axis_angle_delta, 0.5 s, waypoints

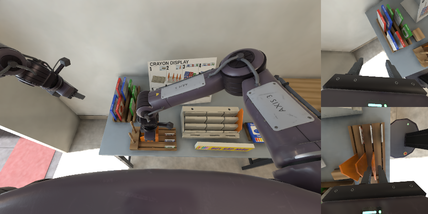R 368 49 115, 0 0 -100, -100 1 0, 18. L 511 398 291, 38 1 -93, -53 -82 -22, 66. Base. Head 0 57. Camera 126 4 770, 54 0 -84, 0 -100 0

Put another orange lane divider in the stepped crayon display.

right position: 0.0 0.0 -0.6; rotation: 0.98 -0.13 -0.13 0.5; gripper: 0.0
left position: 0.0 -0.1 0.0
base: 0.0 0.0 0.0
